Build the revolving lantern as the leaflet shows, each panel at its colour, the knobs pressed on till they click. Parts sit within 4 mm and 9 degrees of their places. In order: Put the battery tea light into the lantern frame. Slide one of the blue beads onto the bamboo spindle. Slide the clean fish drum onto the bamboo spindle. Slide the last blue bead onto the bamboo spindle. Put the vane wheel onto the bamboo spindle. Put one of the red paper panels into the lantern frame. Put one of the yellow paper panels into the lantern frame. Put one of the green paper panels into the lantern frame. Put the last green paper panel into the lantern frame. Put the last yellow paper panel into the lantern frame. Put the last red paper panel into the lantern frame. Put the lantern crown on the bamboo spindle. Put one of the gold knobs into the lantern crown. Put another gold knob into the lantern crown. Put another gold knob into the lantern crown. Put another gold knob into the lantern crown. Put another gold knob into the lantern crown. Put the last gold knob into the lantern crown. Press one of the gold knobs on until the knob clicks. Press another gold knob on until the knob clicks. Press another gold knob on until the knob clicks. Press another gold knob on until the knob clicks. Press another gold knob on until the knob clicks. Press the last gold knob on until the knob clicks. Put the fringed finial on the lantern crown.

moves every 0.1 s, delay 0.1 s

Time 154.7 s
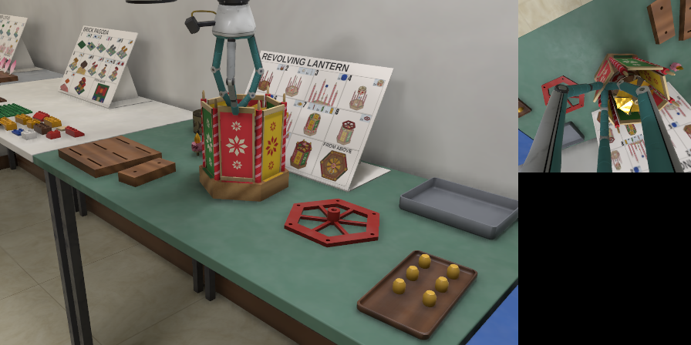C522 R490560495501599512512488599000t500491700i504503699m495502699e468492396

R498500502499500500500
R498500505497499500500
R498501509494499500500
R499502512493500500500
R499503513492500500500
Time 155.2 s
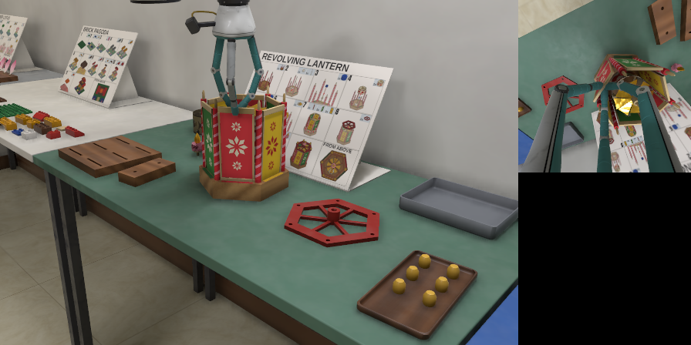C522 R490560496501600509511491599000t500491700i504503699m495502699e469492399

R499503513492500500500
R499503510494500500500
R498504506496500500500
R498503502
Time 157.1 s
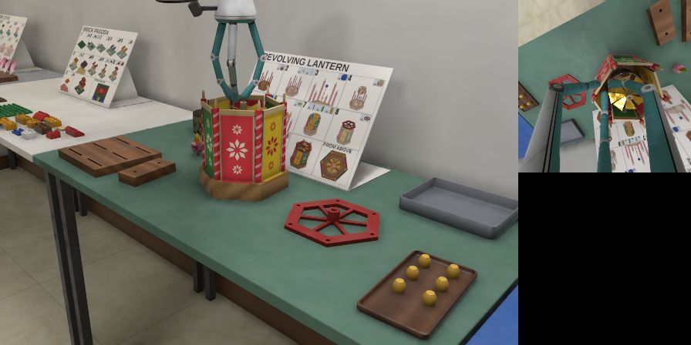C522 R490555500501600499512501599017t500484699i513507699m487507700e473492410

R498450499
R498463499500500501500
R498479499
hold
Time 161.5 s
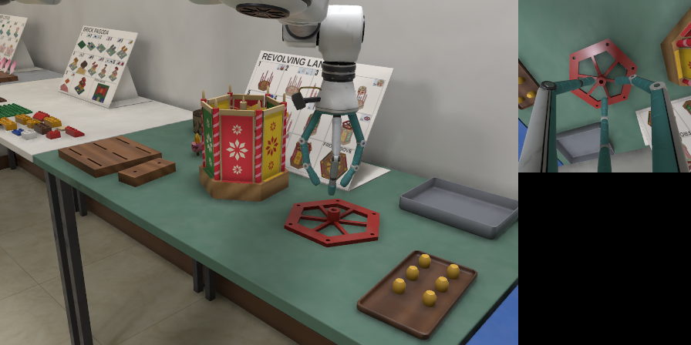C522 R537594472500600500508500600046t500471700i526515699m474515700e501495390

R502514497
hold
hold
R499499500
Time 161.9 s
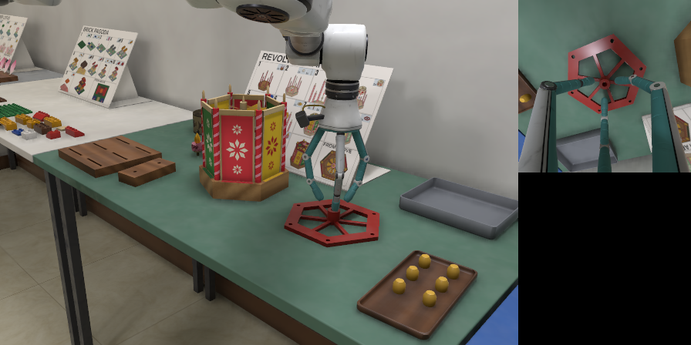C522 R539599471500600500508500600046t500471700i526515699m474515700e501496391

hold
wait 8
R499507499t500505500i496498500m505498500
R499515500
R499520500t500505500i496498500m504498500
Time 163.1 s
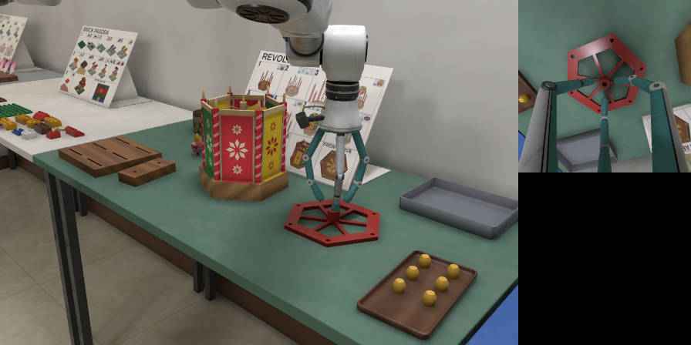C522 R539601471500600500508500600041t500474700i524514699m477514700e501496391

R500517500m503498499
R500510499t500508498i490494498m510494497
Rt500502500i499499500m502499500
Rt500498501m497501501
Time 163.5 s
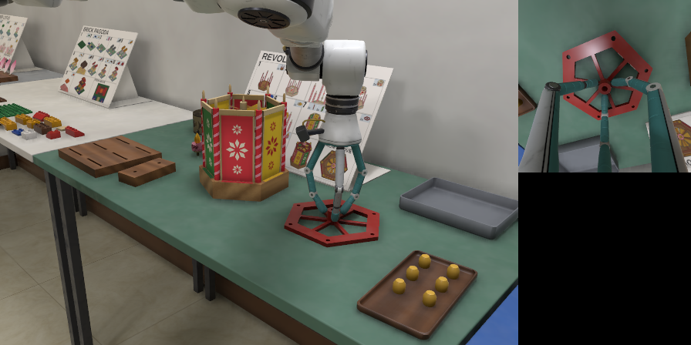C522 R539606471500600500508500600030t500479699i519511699m482510698e502497393

Rt500496501i504502501
hold
hold
Rt500505500i496498500m504498500
hold
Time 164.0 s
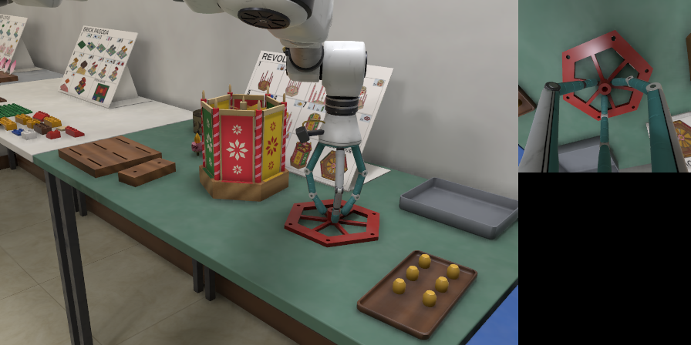C522 R539606471500600500508500600034t500477699i520511699m480511699e502497393

Rt500505500m504498500
Rt500501500i499500500m501500500
Rt500505498i494496498m506497498
Rt500510497i488493496m512493496
R498495500t500506498i493496498m507496498
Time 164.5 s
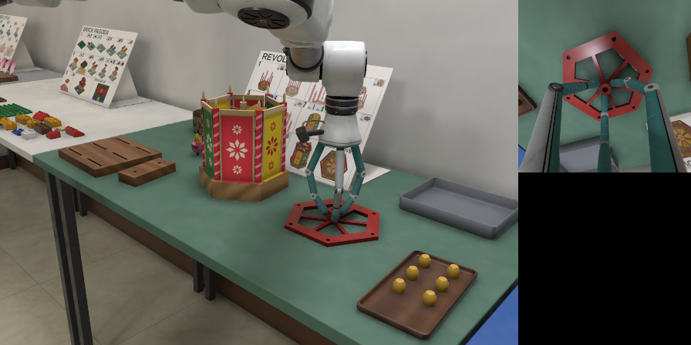C522 R539606471500600500508500600023t500483699i516509699m485509699e502497393

R498488500t500506498i492495497m508495497
R497477502500501500500t500507498i490494497m510494497
R496464505500503500500t500508498i489494496m511493496
R495451510500505500500m512493496
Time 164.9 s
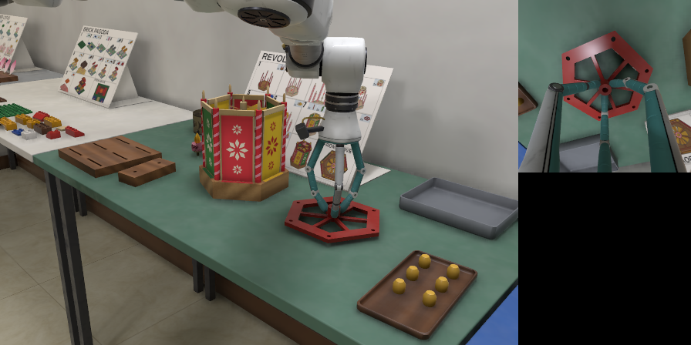C522 R539604471500600500508500600021t500484699i515509699m485509699e501497393

R493440515499508500500t500510497i487493495m513492495
R491433519500509500500t500511496i485492494m515491494
R489430522500511500500t500512496i484492494m516490494
R488429523500511500500
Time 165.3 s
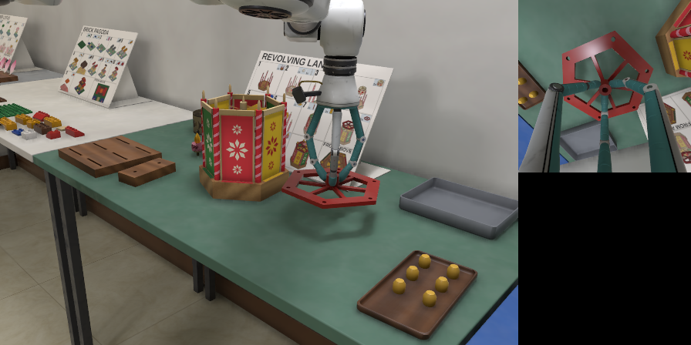C522 R537587475500600500516500599020t500485699i514508698m486508699e501495392

R488428524500512500500
R486430525499512500500m517490493e506495522
R483432527499512501500e506494526
R477439529500511500500e507493529
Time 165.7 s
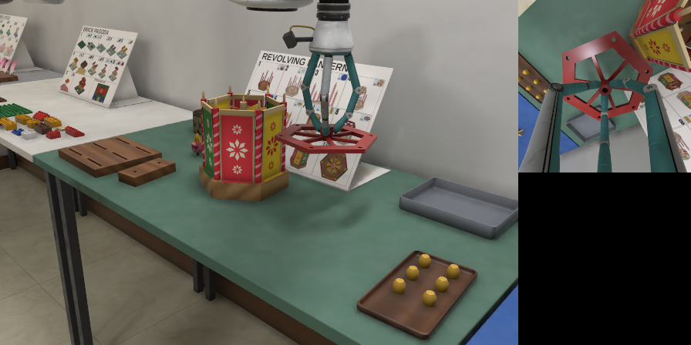C522 R534564483501600500528500596020t500485698i514509698m485508699e502494396

R468451532500509500500e505495529
R459466536500508500500e505495531
R449479540500506500500
R443489542500505500500
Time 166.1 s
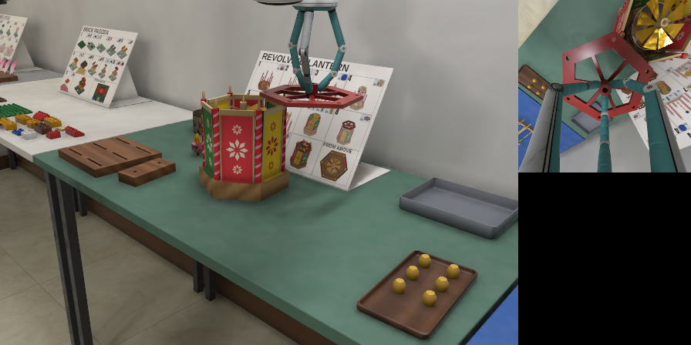C522 R525547494500600500539500592020t500485698i514509698m486508699e504492405

R440495543500504500500
R440499542500504501500
R442502540500504501500
R450504534
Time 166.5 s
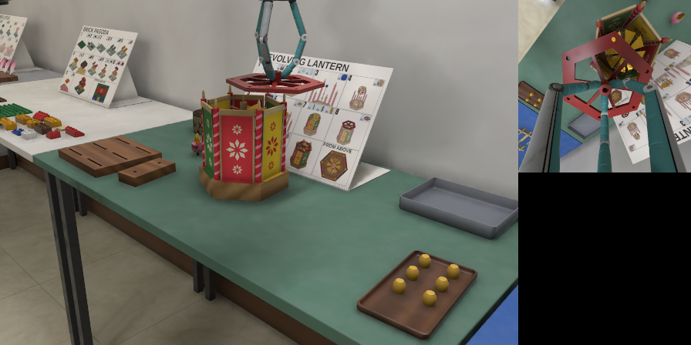C522 R507545508501600500544500590020t500485698i514509698m486508699e505491418

R462505525500502500500
R476504515
hold
hold
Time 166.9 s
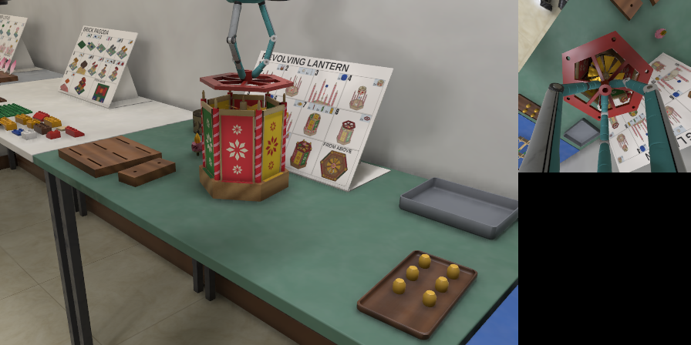C522 R493547518500600499547501589020t500485698i514509698m486508699e505492429

hold
hold
hold
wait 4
R498503499501501499500e500497497
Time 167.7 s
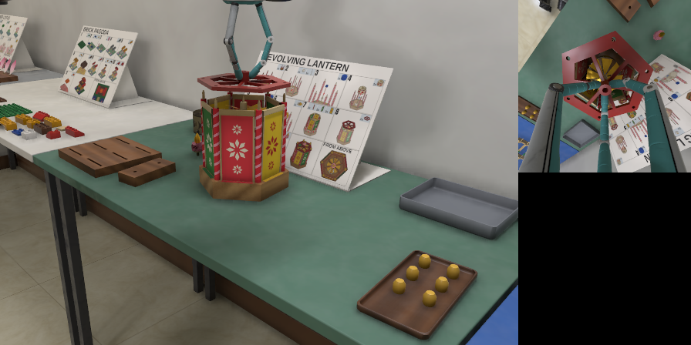C522 R493547519500600500547500588020t500485698i514509698m486508699e505492430

R497507499e501501493
R497510498502501498500e501500492
R498510498e501505493
R499509499e500504497
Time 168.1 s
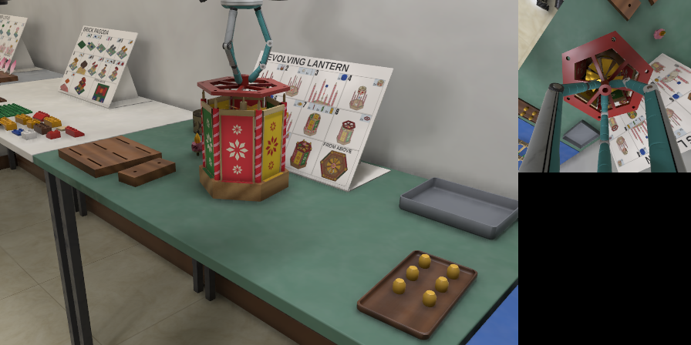C522 R492549519501600501547499588020t500485698i514509698m486508699e505491428

R498508499
R498509500
R498511499t500510497i484493494m518490493
R499510499
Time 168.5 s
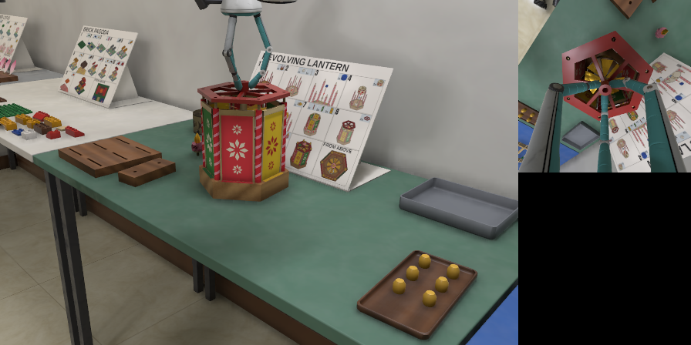C522 R492553518502600501548498588020t500485698i514509698m486508699e505493428

R499509499
hold
R498502500
hold
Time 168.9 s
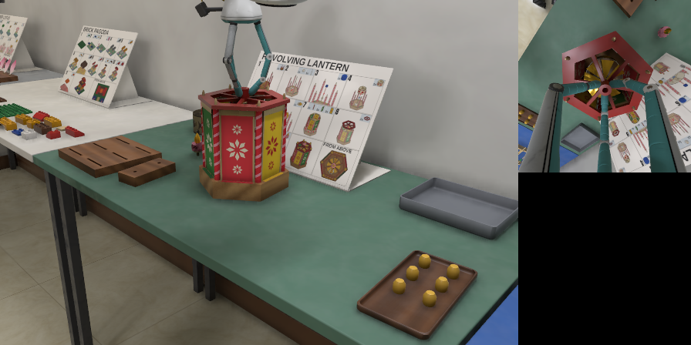C522 R493556518502600501548498588020t500485698i514509698m486508699e505494427

hold
Rt500505499i492496498m509495497
R499498499t500501500i500500501m501500500
Rt500499500i501501500m499500500
Rt500498500i501501500m499501500
Ri501501499m498501499
R498498500t500497500i502501500m498501500
R498492500t500493500i505503500m495503500
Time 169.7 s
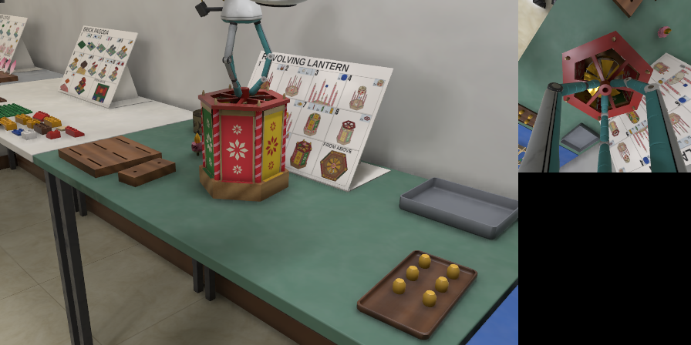C522 R493556518502600501548498588025t500482699i516510699m484510699e505494427

R499486499
R503479494500501500500t500495501i504502501m496502501
R510478488500502500500
R522484476500503500500
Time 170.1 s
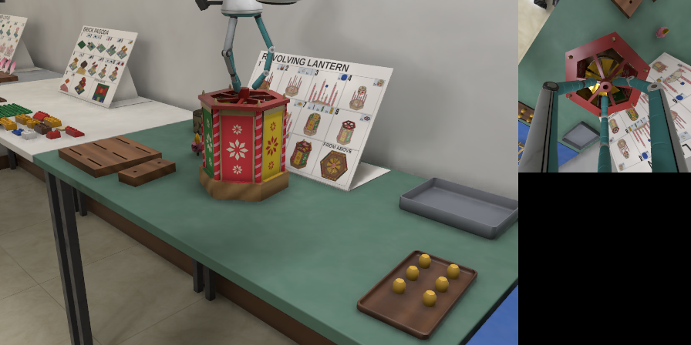C522 R493552518502600501548498588038t500475699i522513699m478513699e505493427

R532492465500504500500
R540503456500506500500
R544510451500506500500
R544517450500507500500
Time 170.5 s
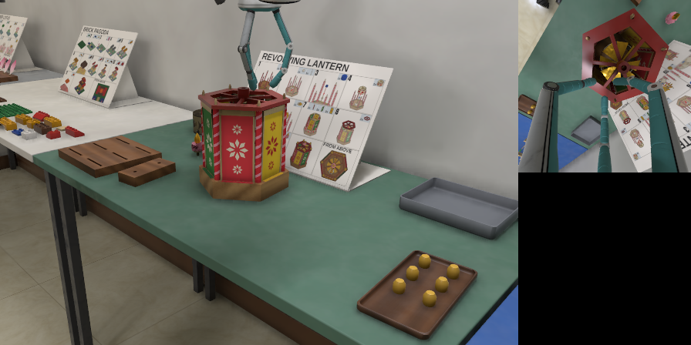C522 R502550509502600501551498586039t500474700i522513700m478513700e505492417

R544522451499507500500
R542525451499507500500
R541527452499507500500
R541529452500507500500
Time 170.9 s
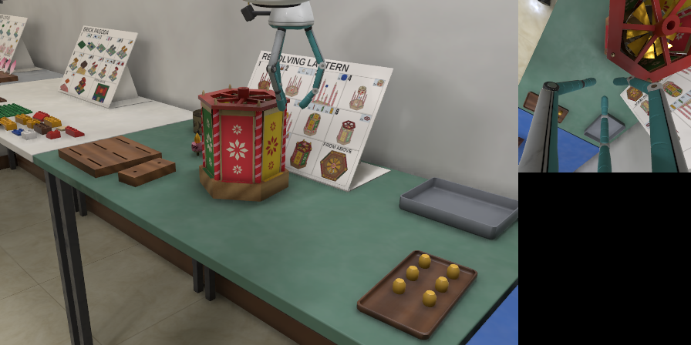C522 R516556493501600501558499581039t500474700i522513700m478513700e504493401

R541529452500507500500
R541530452500507500500
R541529452500507500500e491500471
R540530452500507499500e492500475
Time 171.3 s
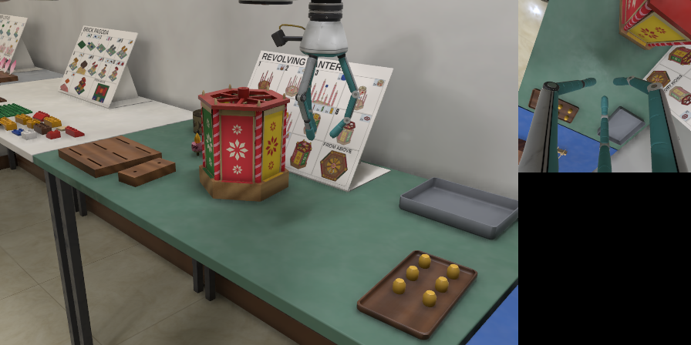C522 R532568475500600501565499576039t500474700i522513700m478513700e500492389

R540530452500507499500e493501479
R540529452500507499500e494500483
R540529452500508500500
R540530452500508500500
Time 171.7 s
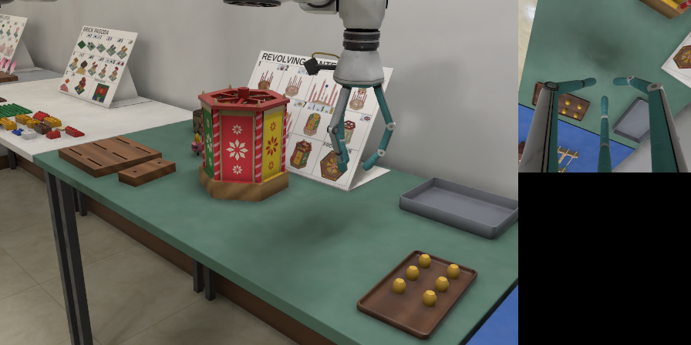C522 R545578459500600501571499570039t500474700i522513700m478513700e497492381

R541530452500507500500
R540531452500507499500
R540531453500507499500
R537531456499507499500
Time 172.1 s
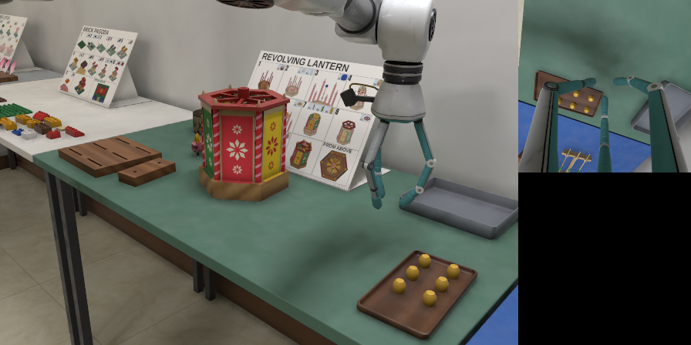C522 R557587445500600501576500565039t500474700i522513700m478513700e496492378

R534529461499506500500
R525524469499505500500
R517517479
R508510488
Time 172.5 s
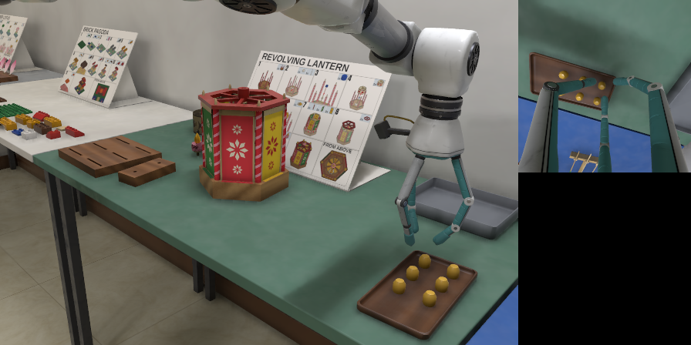C522 R569599431499600500581501559039t500474700i522513700m478513700e497493381

hold
R499500499500500499500
hold
hold
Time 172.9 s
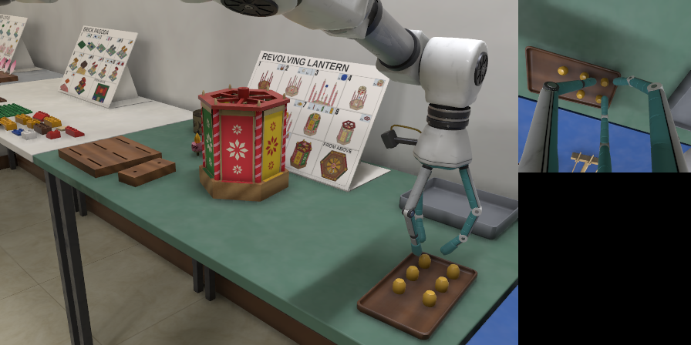C522 R571601429500600500581500558039t500474700i522513700m478513700e498493382

hold
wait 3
R498507500t500506500i495497500m505497500
R498515500
R498520500t500502499i498498499m502499499
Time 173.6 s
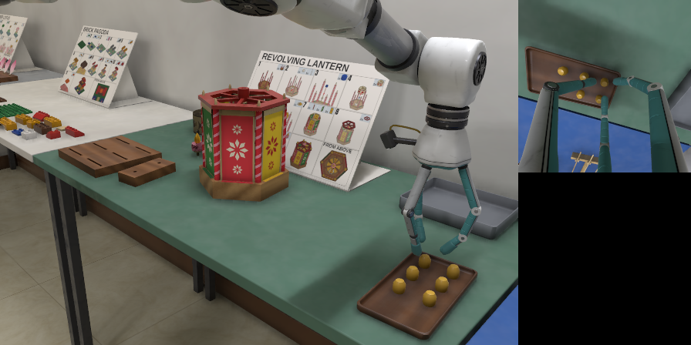C522 R571601429500600500581500558036t500476700i521513700m479512700e498493382

R498517499t500506498i493495497m508495497
R498510499t500501500i499499500m501499500
Rm500500501
hold
